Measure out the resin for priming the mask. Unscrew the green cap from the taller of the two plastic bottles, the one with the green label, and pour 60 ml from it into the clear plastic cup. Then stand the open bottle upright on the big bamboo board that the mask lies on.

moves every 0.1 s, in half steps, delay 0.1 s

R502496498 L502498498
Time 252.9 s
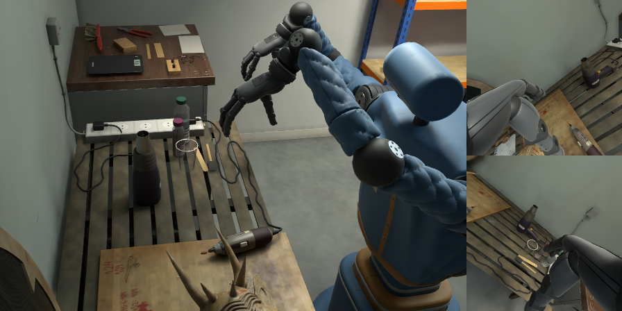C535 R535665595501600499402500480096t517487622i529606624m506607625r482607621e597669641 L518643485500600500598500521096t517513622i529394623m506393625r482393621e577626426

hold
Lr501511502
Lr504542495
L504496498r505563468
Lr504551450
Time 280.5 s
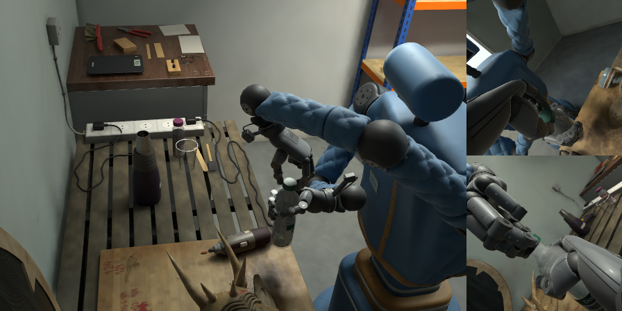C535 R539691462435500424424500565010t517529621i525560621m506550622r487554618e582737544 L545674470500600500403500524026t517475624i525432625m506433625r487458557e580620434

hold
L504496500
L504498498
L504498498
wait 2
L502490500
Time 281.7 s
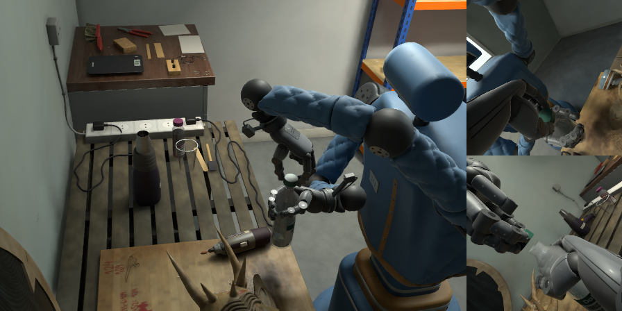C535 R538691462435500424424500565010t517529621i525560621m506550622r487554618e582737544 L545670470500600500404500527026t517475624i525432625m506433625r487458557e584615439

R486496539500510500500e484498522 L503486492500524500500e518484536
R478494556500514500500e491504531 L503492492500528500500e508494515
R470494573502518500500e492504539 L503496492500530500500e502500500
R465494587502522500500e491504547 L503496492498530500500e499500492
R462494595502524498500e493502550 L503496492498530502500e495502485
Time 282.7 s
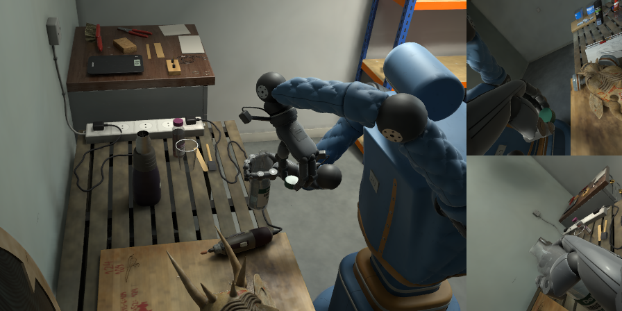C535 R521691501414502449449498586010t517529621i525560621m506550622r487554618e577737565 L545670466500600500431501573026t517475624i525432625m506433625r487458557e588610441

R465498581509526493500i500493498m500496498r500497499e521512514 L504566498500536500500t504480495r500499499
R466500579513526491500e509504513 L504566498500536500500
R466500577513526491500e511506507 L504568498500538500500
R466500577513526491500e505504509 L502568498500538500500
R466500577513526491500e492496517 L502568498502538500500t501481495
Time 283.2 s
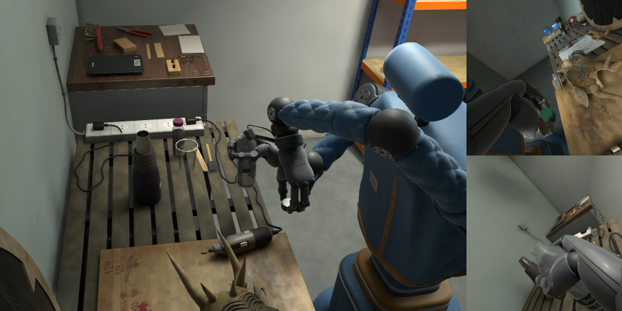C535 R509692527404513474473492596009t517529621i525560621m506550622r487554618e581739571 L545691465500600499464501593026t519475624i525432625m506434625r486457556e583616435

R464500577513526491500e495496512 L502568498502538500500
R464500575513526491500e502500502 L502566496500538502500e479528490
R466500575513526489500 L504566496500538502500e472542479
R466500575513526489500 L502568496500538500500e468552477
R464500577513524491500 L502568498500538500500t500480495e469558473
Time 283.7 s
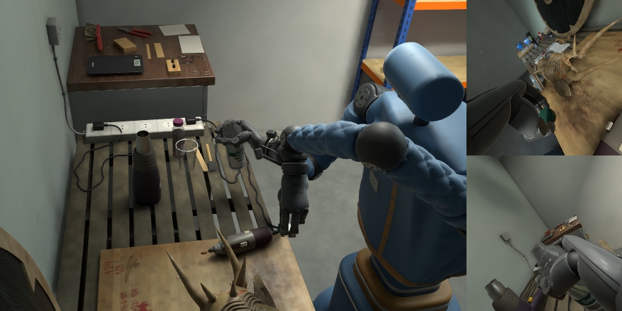C535 R499693547402522497493482598009t517529621i525560621m506550622r487554618e581738574 L545708465500600500496500600026t519476624i525432625m506434625r486457556e579623432

R464500577513524491500 L502568498500536500500e469566467
R464500575513526491500 L502566498500536500500e472566475
R464500575513526491500 L502562496500532500500e478566476
R464500575513524489500 L502556496500526502500e482556476
R468498573513524489500 L505546494502518502500
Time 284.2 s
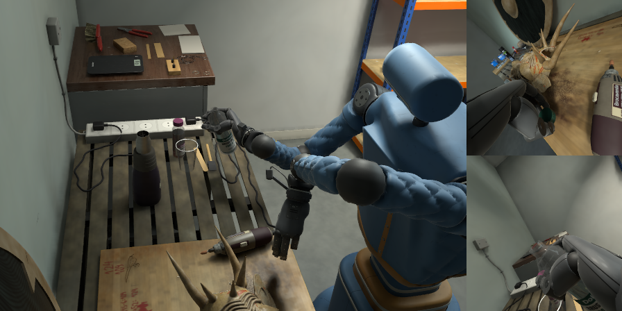C535 R488695569407528523514470594009t517529621i525560621m506550622r487554618e575734580 L545727464501600499530500595026t517476624i525432625m506434625r486457556e571639425

R471506567513522487500 L505538494500510500500e491536487
R478506556514518485500 L501528494e491540487
R487512545514514483500t502526491i500493498m500497499r500497499 L503524494t501485496i499508498m500507497e493536487
R497520528514508479500 L503516494t500495499i500503499m500502499
R506520517517504476500 L502506496t500501500i500499500m500499500
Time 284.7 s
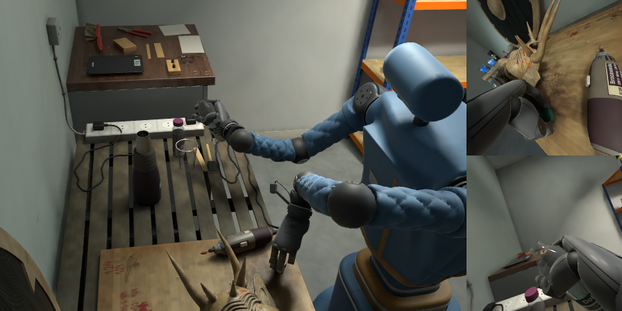C535 R481699588417535544526454585009t517529620i525560621m506550622r487554618e572729586 L545738463500600500539500592027t517476624i525432625m506433625r486457556e568651422

R513528509517502472500 L502502498t500501500i500499500m500499500
R514530505515500471500 Lt500501500i500498500m500498500
R514528503513500471500 Lt500502500i500498500m500498500
R512526503515500471500 Lt500505500i501494500m500494500r500501502
R508526501515500471500 Lt500509500i501490500m500489500r500501505
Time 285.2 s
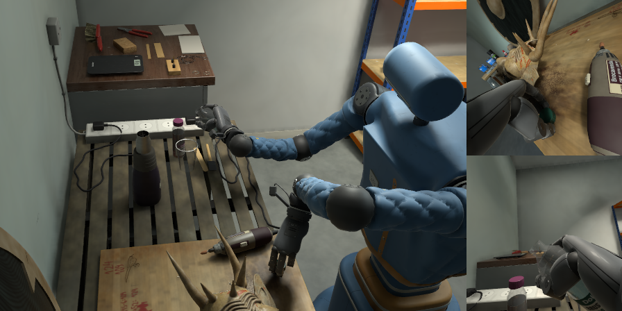C535 R484708591428548551513437577009t517529620i525560621m506550622r487554618e575730590 L545739463500600499539500592033t517479624i526429625m506430625r486457556e568651422

R506524501515500473500e499496510 Lt500508500i501491500m500490500r500501505
R504520498512500477500e497496510 L502492498r500501505
R502514498510500481500t501526492i500493499r500497499 L502484498r500501505
R502508498506500485500 L502474498502502500500r500501505
R502502498503500490500 L504464498502504500500
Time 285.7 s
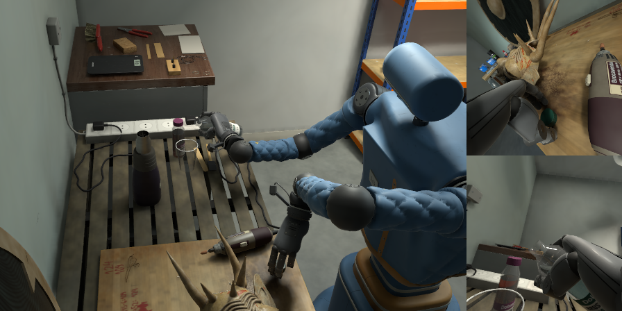C535 R485715591438554557500428569009t517529620i525561621m506550622r487554618e576730592 L545738463500600499539500592051t517487624i527419625m506419625r487459563e569650422

L506452497500508500500
Ri500491498r500498499 L507444495500514500500
L509440493500520500500
R504496498502500498500 L511438491500526500500
L511436489500530500500
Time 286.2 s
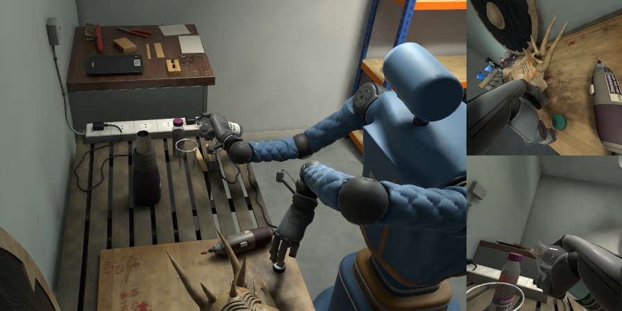C535 R485716591440556558498427568010t517529621i525561622m506550622r487555618e575730592 L546725462500600500549500587052t517488624i527419625m506419625r487460566e573641417

R502494498500500498500 L513438489500534500500
L513440489500534500500
L513440487500534500500
L513440489500534500500e543470456
L513444489500532500500e544470460
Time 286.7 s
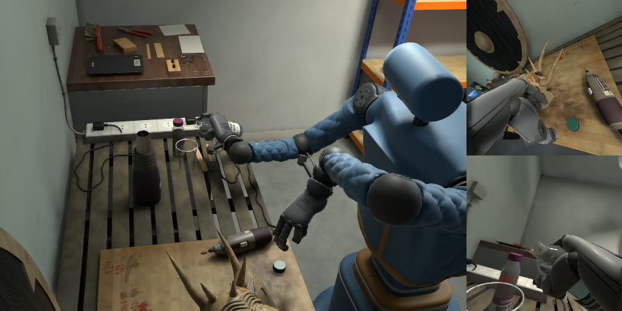C535 R485716591440556558497427568010t517529621i525561622m506550622r487555618e575730592 L550707459500600500575500566052t517488624i527419625m506419625r487460566e585629403

L511452491500528500500e538482464
L509462493500522500500
L507474495500514500500
L506482499500508500500
L504490498
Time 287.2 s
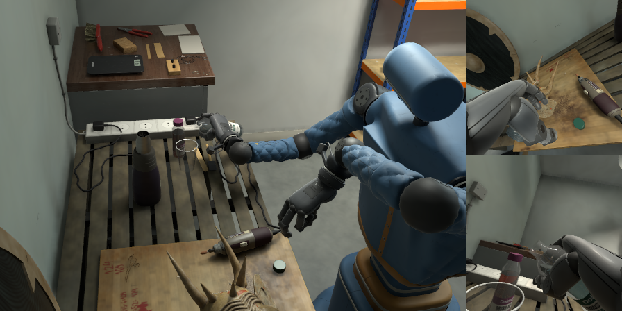C535 R485716591440556558497427568010t517529621i525561622m506550622r487555618e576730592 L551697457500600500587500549052t517488624i527419625m506419625r487460566e592626397

hold
hold
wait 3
R504494496
hold
hold
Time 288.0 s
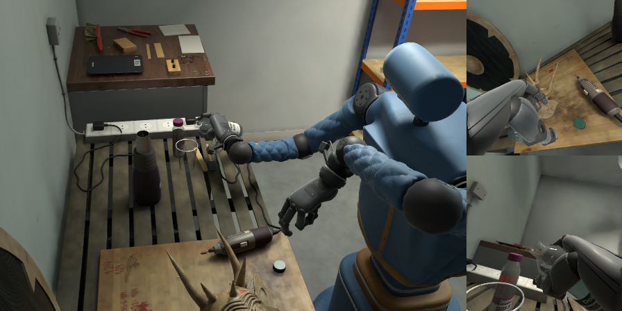C535 R485716591440556558497427568010t517529621i525561622m506550622r487555618e575730592 L552696457500600500588500548052t517488624i527419625m506419625r487460566e593626396

Ri500491497m500497499r499499500
hold
R502496498
R503500494503500494500i500493498r499498499
R503506490505500490500e502508484
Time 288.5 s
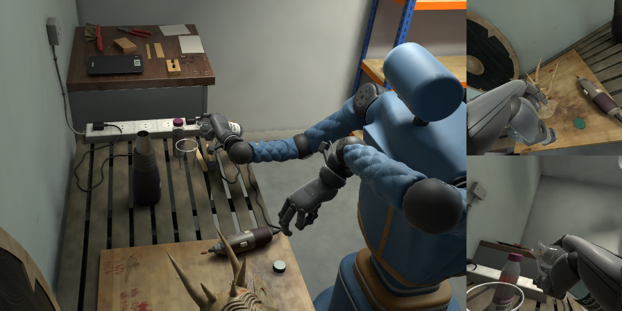C535 R485716591440556558497427568010t517529621i525560621m506550622r487555618e575730592 L552696457500600500588500548052t517488624i527419625m506419625r487460566e593626396

R501512490507500487500e504512478
R501516494508500485500e502508482
R500514498508500485500e499502490
R500510498508500485500
R500502498507500489500
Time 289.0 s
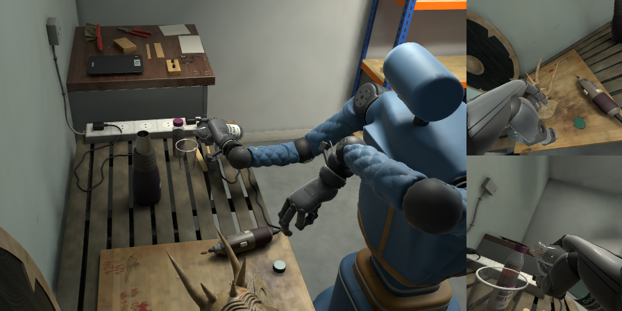C535 R485720589447558562488423563010t517529621i525560621m506550622r487555618e576732588 L552696457500600500588500548052t517488624i527419625m506419625r487460566e593625396

R502494498505500490500
R502492500503500492500t504532488i499487497m500491496r500501501
R502492500503500492500
R504492500503500492500
R504492498503500494500
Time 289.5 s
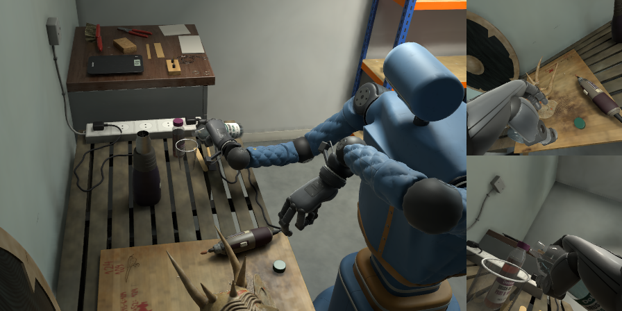C535 R485721589451559564482422559008t517529621i525560621m506549622r487556619e576731589 L552696457500600500588500548052t517488624i527419625m506419625r487460566e593625396

R502492498503500494500
R502492498505500492500
hold
R504492500503500494500
R504492500503500492500
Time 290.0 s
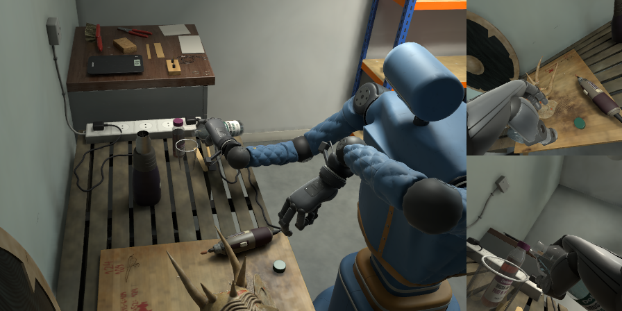C535 R485720589454560566479421557008t517529621i525560621m506548622r487557619e575731589 L552696457500600500588500548052t517488624i527419625m506419625r487460566e593625396

R502492500503500492500
R502492498503500494500
R502492498503500494500
hold
hold
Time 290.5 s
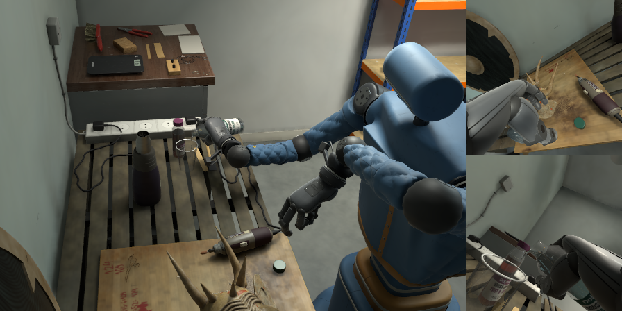C535 R485719589457560567475420555008t517529621i525560621m506548622r487557619e574730589 L552696457500600500588500548052t517488624i527419625m506419625r487460566e593625396

hold
hold
hold
hold
hold
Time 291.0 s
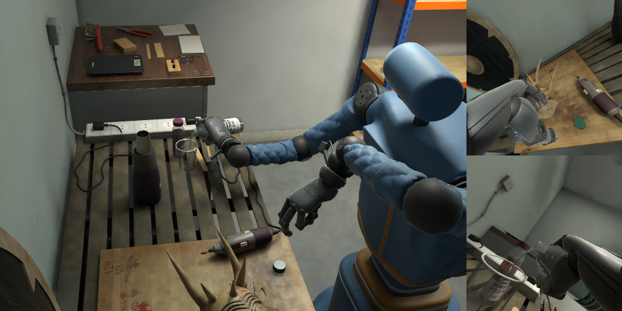C535 R485719589457560567475420555008t517529621i525560621m506548622r487557619e574730589 L552696457500600500588500548052t517488624i527419625m506419625r487460566e593625396

hold
hold
hold
hold
hold
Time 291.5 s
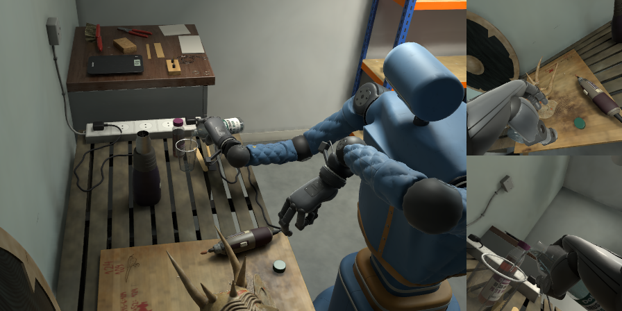C535 R485719589457560567475420555008t517529621i525560621m506548622r487557619e574730589 L552696457500600500588500548052t517488624i527419625m506419625r487460566e593625396

hold
hold
hold
hold
hold
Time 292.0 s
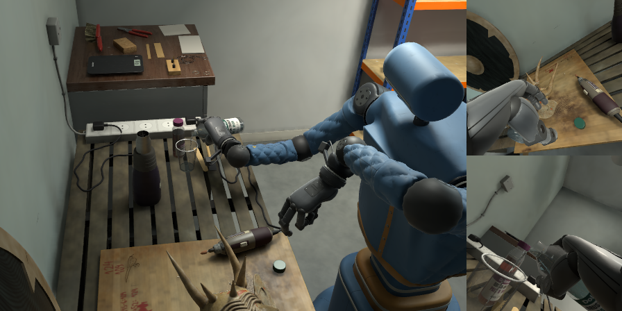C535 R485719589457560567475420555008t517529621i525560621m506548622r487557619e574730589 L552696457500600500588500548052t517488624i527419625m506419625r487460566e593625396

hold
R504494500502500496500
R504492500503500494500
hold
R502494498
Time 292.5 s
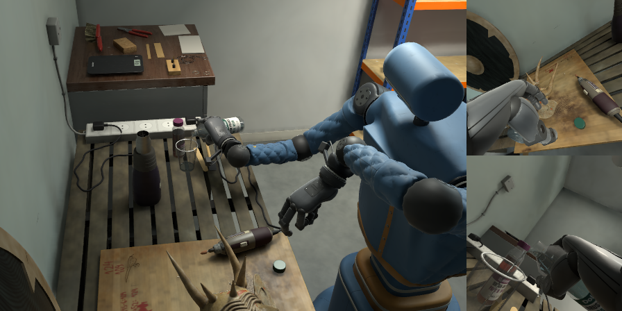C535 R485719589458560568474420554008t517529621i525560621m506548622r487557619e574730589 L552696457500600500588500548052t517488624i527419625m506419625r487460566e593625396

hold
hold
hold
hold
hold
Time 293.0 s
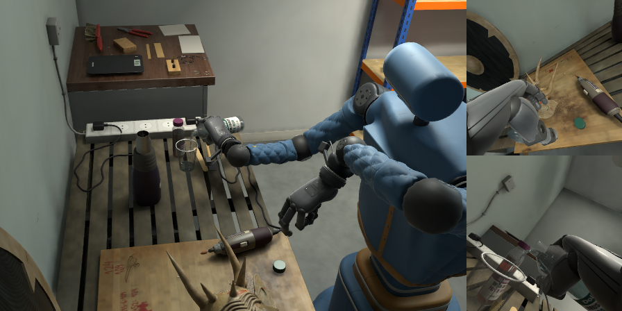C535 R485719589458560568473420554008t517529621i525560621m506548622r487557619e574730589 L552696457500600500588500548052t517488624i527419625m506419625r487460566e593625396

hold
hold
hold
hold
hold
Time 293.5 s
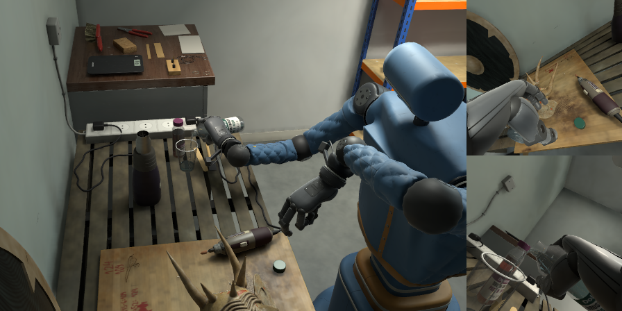C535 R485719589458560568473420554008t517529621i525560621m506548622r487557619e574730589 L552696457500600500588500548052t517488624i527419625m506419625r487460566e593625396

R502494500502500496500
hold
R502494498502500496500
hold
hold
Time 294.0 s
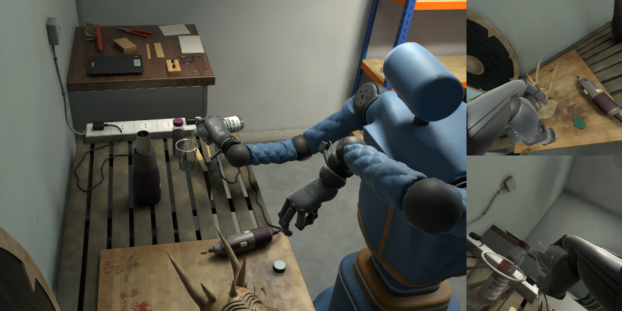C535 R485718589459560569472420553008t517529621i525560621m506548622r487557619e574730589 L552696457500600500588500548052t517488624i527419625m506419625r487460566e593625396

hold
hold
hold
hold
hold
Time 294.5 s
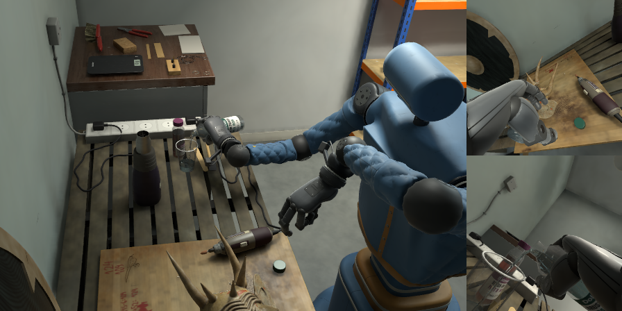C535 R485718589459560569472420553008t517529621i525560621m506548622r487557619e574730589 L552696457500600500588500548052t517488624i527419625m506419625r487460566e593625396

hold
hold
R502494500
R502494500500500498500
hold
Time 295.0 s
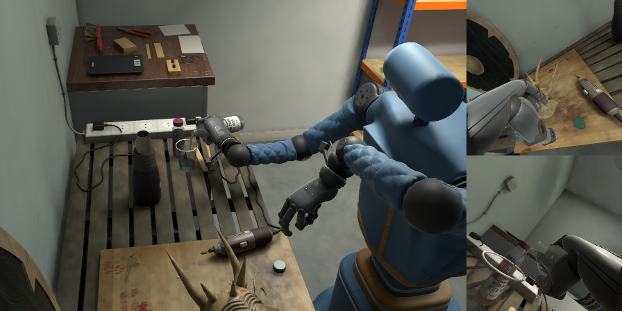C535 R485718589459560569472420553008t517529621i525560621m506548622r487557619e574730589 L552696457500600500588500548052t517488624i527419625m506419625r487460566e593625396

R504494498500500498500
hold
hold
R502496500
hold
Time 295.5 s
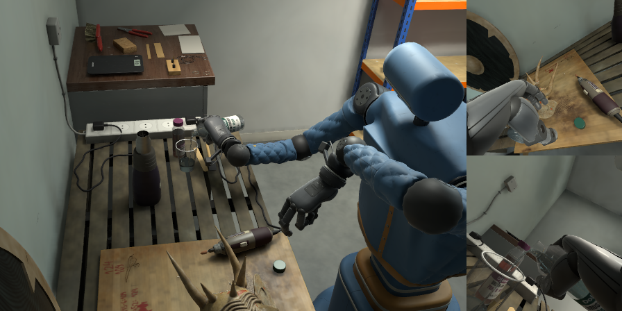C535 R485718589460560569471420553008t517529621i525560621m506548622r487557619e574730589 L552696457500600500588500548052t517488624i527419625m506419625r487460566e593625396

hold
hold
hold
hold
hold
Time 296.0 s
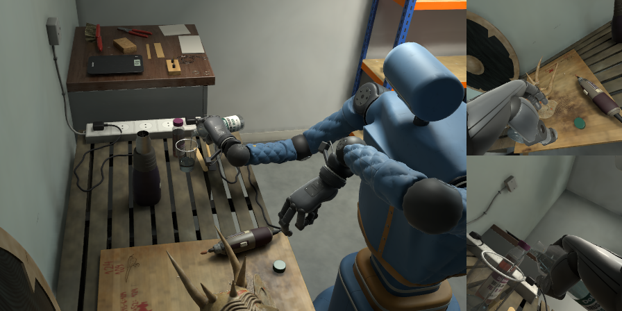C535 R485718589460560569471420553008t517529621i525560621m506548622r487557619e574730589 L552696457500600500588500548052t517488624i527419625m506419625r487460566e593625396

R502498498497500506500
R502502498493500513500
R502506498490500517500
R500506498488500517500
R500506498490500517500
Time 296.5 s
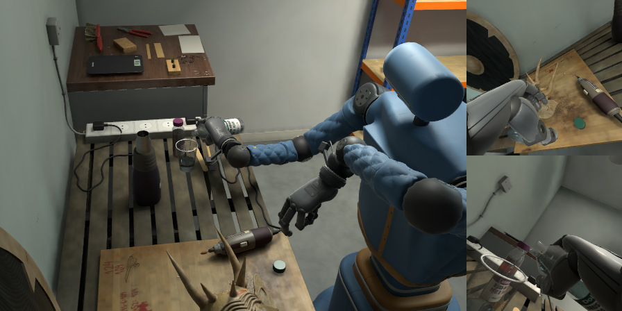C535 R485719589455559566478420556008t517529621i525560621m506548622r487557619e575731589 L552696457500600500588500548052t517488624i527419625m506419625r487460566e593625396

R502504498490500515500
R502496500493500511500
R504490500495500508500
R504490500
hold
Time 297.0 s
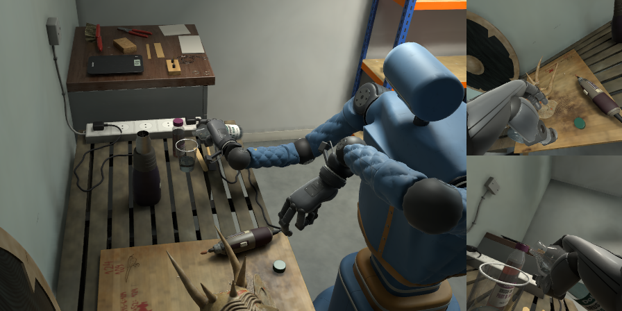C535 R485720589447558562489423563008t517529621i525560621m506548622r487557619e577732588 L552696457500600500588500548052t517488624i527419625m506419625r487460566e593625396

hold
hold
hold
hold
hold
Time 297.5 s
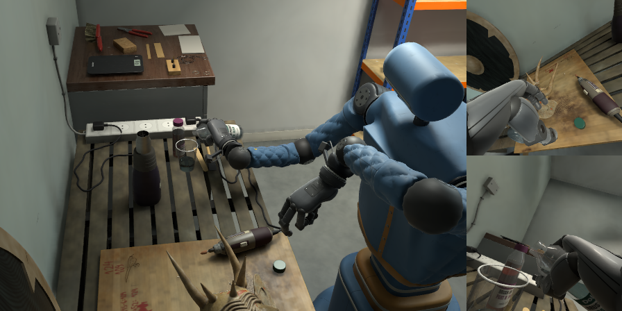C535 R485720589447558561489423563008t517529621i525560621m506548622r487557619e577732588 L552696457500600500588500548052t517488624i527419625m506419625r487460566e593625396

R502492498500500502500
R504488500497500506500
R506482501493500509500e496496504
R506476501491500513500
R506468501488500519500
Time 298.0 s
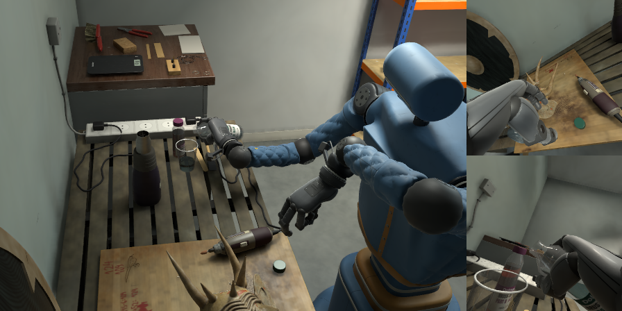C535 R485718589443557559494425566008t517529621i525560621m506548622r487557619e577732588 L552696457500600500588500548052t517488624i527419625m506419625r487460566e593625396

R506464501488500523500
R504462500485500527500
R500464498485500527500
R496462496485500527500
R494462495485500527500
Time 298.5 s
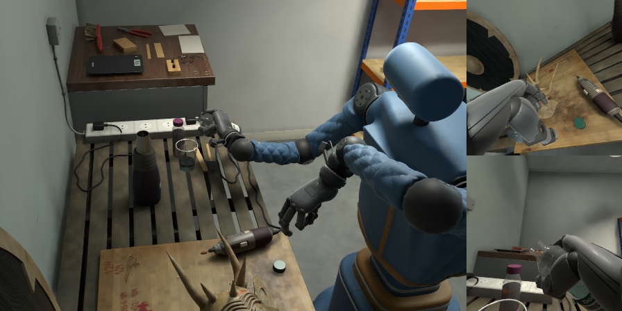C535 R485709589430549552511435575008t517529621i525560621m506548622r487557619e576732586 L552696457500600500588500548052t517488624i527419625m506419625r487460566e593625396

R493460493485500529500
R491460493483500528500e482492484
R491464491483498524500e481492486
R493468487484496522500e488496485
R498474482484490520500e495500485
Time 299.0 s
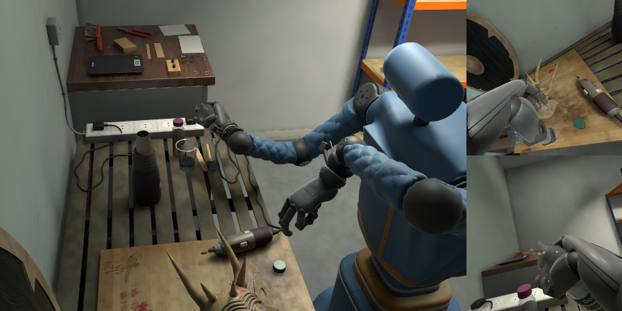C535 R481699587418537544525453585008t517529621i525560621m506548622r487557619e572731582 L552697457500600500588500548052t517488624i527419625m506419625r487460566e593626396

R502480476484486518500e503504490
R505486470484482516500e511510495
R508492467484478514500e516512500
R510496463487474513500
R512498463487474511500
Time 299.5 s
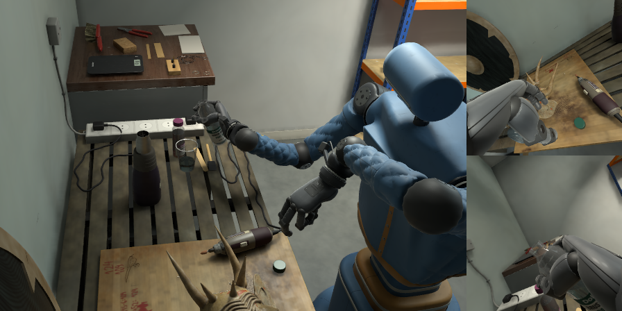C535 R481696580408528527518469593008t517529621i525560621m506548622r487557619e575733581 L552696457500600500588500548052t517488624i527419625m506419625r487460566e593625396

R510498463485474510500
R510498463485472510500
R510498463485472510500
R510498463485474510500e521508512
R510498463485474510500e519506514
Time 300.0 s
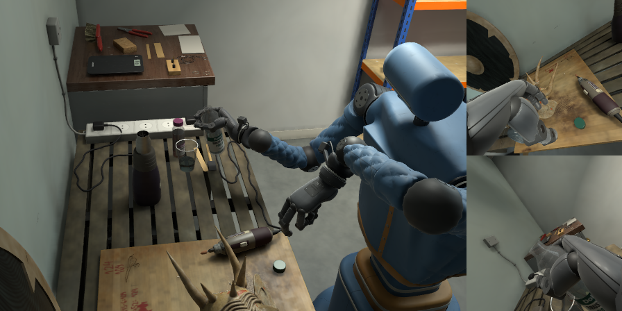C535 R483696567402518497494485599008t517529621i525560621m506549622r487557619e583737583 L552696457500600500588500548052t517488624i527419625m506419625r487460566e593625396

R508498463487474513500
R506498460487474513500
R507498456487472509500
R503498448489472507500e508502505
R498498439491472505500e498500500
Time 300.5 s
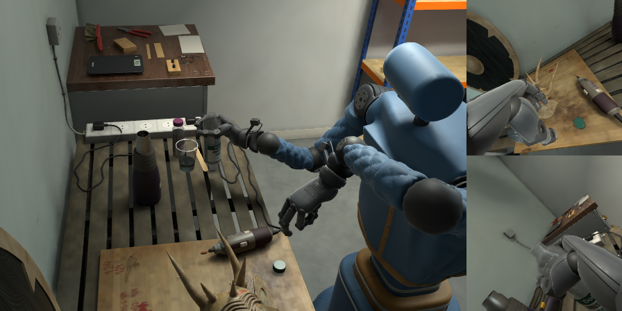C535 R485696555405506470470496595008t516529621i525560621m506549622r487557619e588739586 L552696457500600500588500548052t517488624i527419625m506419625r487460566e593625396

R493498429494472503500e489498493
R490496419498472502500e481496486
R489496412500472500500e474494479
R487496410500472500500e470492477
R487496410500472500500e468490477
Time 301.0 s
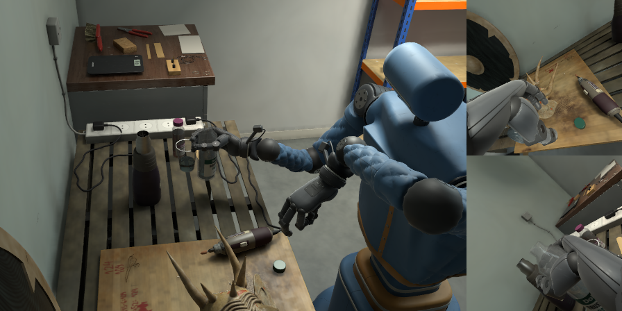C535 R483696535414502449449499586008t516529621i525560621m506549622r487557619e584738582 L552696457500600500588500548052t517488624i527419625m506419625r487460566e593625396

R487496408500472500500e466486476
R487498408500472498500e466484476
R485496410500472498500e464482474
R485498410502474500500e463482470
R483498410502476500500e463482466
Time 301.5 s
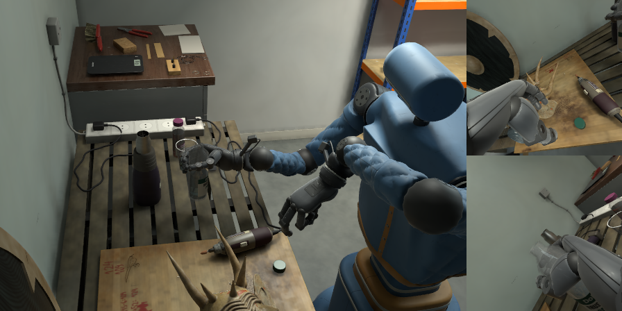C535 R479696509431502428428500569008t516529621i525560621m506549622r487557619e576735575 L552696457500600500588500548052t517488624i527419625m506419625r487460566e593625396

R483500410500478498500e464480460
R483500410500478498500t506532488i499487496m500492497r500499500e466478456
R481504410500480500500e469476451
R479504411500484500500e470474445
R479506409502486500500e472470441
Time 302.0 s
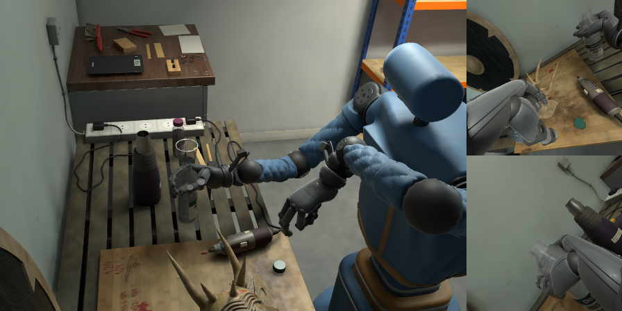C535 R474697483447501415415499553008t517529621i525559621m506549622r487557619e567730564 L552696457500600500588500548052t517488624i527419625m506419625r487460566e593625396

R479506413502486500500e474468439
R482508424500488498500e480470444
R485514436500490498500e485474450
R489518453500492500500e492482459
R495522469500494500500e499490470
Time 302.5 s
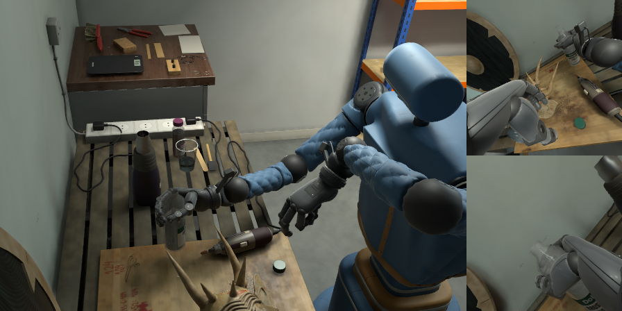C535 R469701460458501409409499542008t518529621i525559621m506549622r487556619e562723549 L552697457500600500588500548052t517488624i527419625m506419625r487460566e593625396

R499522486e500494484
R500518496e499496494
R502514500502500500500e496498500
R502508500e496496502
hold
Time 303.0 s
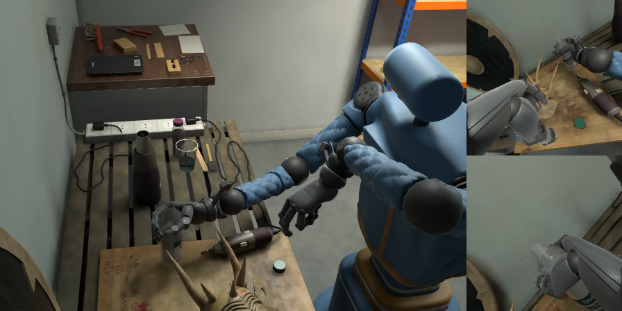C535 R468707456461501408408499539008t518529621i525559621m506549622r487556619e562722545 L552697457500600500588500548052t517488624i527419625m506419625r487460566e593626396

hold
hold
hold
R502496502
R502496504
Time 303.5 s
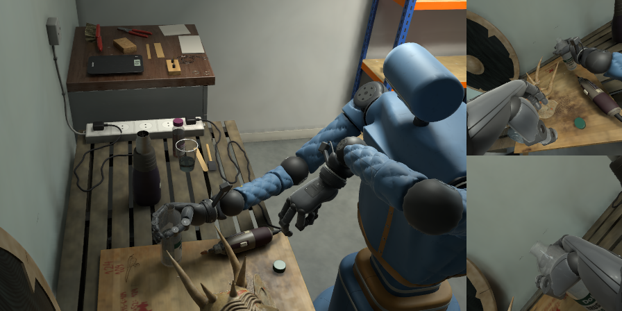C535 R468708456461502408408499539008t518529621i525559621m506549622r487556619e562722545 L552696457500600500588500548052t517488624i527419625m506419625r487460566e593625396

Rt503532488m500491496r500498500
R502496504
hold
hold
hold
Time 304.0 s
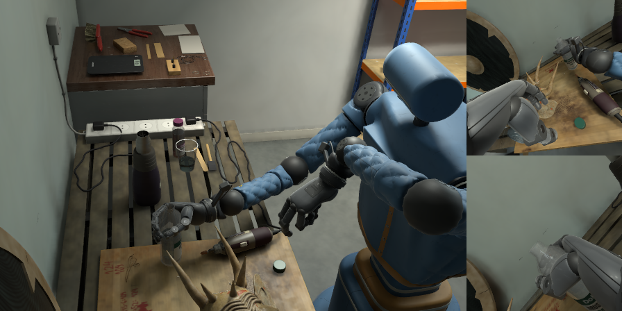C535 R468708456461502408408499539008t517529621i525559621m506548622r487556620e562722546 L552696457500600500588500548052t517488624i527419625m506419625r487460566e593625396

R502498500t504530490i499489497m500492496
R502502500t504528491i499490498
R502504500t503527492i499491498m500493497
R502504502t503526492
R504504502m500494498r500499500
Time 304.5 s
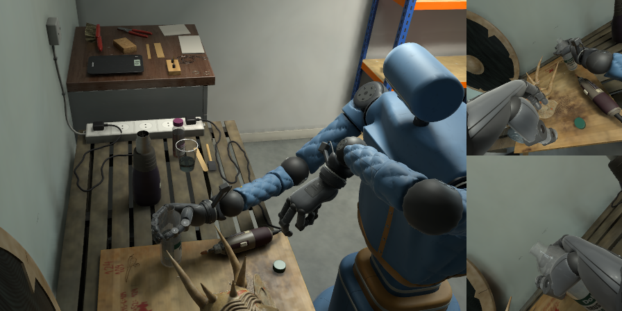C535 R468709456461502408408499539009t517528621i525560622m506548622r487556620e563723545 L552696457500600500588500548052t517488624i527419625m506419625r487460566e593625396

R504506502t503525493i499491498e498496500
R502506500e496496500
R502496502t503523494e498498496
Ri499491498e500500496
hold
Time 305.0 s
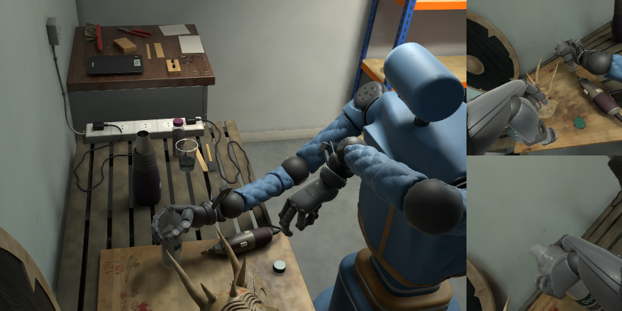C535 R468710456461502408408499539011t517527622i525561623m506549622r487556620e563723545 L552697457500600500588500548052t517488624i527419625m506419625r487460566e593625396

Rm500494498
hold
hold
Rt502521495i499492498m500494497
R502496502t501509498i500497499m500498498r500499500
